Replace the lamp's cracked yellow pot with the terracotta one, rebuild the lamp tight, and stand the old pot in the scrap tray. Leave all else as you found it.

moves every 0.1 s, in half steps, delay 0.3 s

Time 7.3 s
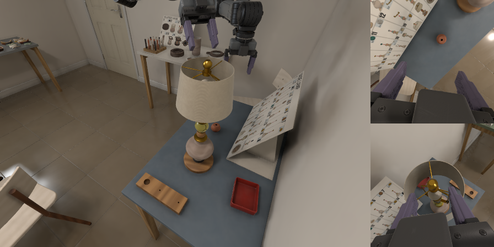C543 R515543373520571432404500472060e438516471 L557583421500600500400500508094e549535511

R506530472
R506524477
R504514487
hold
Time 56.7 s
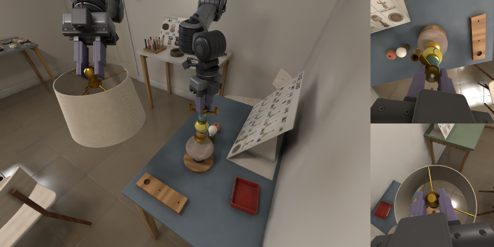C543 R448544334503569428400499494026e423530458 L517593367500600500429500430027e525524448

L500498500500390500500
L500498500500390500500
L499498499500388500500
L499498499500388500500
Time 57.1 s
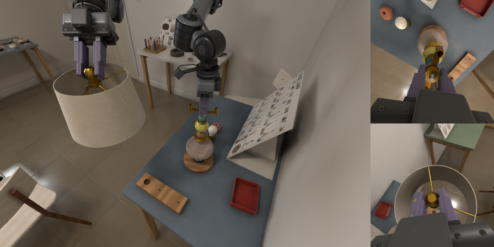C543 R448544334504569428400499494026e423530458 L517593367500600500506500400027e521517444

L499498499500388500500
R500498500 L500498500500390500500
L500498500500400500500
L499498499500418500500
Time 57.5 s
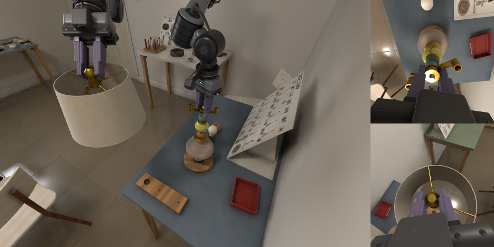C543 R448544334504569428400499494026e423530458 L517593367500600500579500439027e520511441

L499498499500444500500
L501498499500476500500
hold
hold
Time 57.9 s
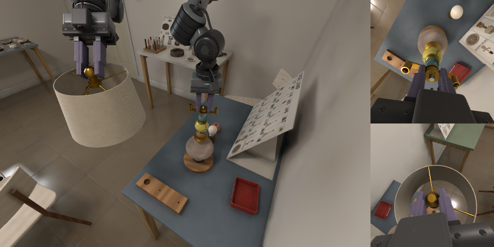C543 R448544334504569428400499494026e423530458 L517593367500600500600500504027e520509440

L500498497500500500500
L500498497500500500510
hold
hold
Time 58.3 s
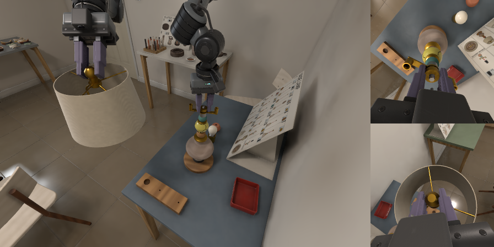C543 R448544334504569428400499494026e423530458 L517593367500600500600500510027e520508440

hold
hold
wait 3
L499500501500504500500
L499500501500528500500
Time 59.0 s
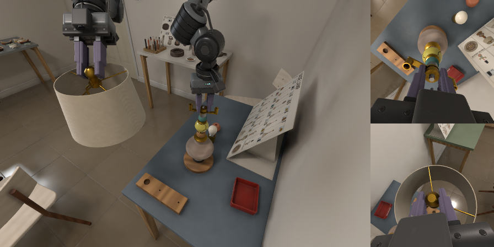C543 R448544334504569428400499494026e423530458 L517593367500600500600500510037e520508440

L500500500500558500500e500512506
L503500500500584500500
L501502501500602500500
L499500499500608500500
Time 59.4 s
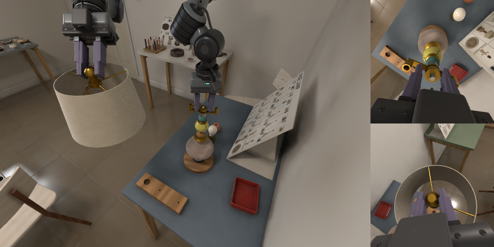C543 R448544334504569428400499494026e423530458 L517592367500600500599500487037e520509440

L499500499500612500500
L500500500500612500500e504526513
L500500500500610500500
L500500500500610500500
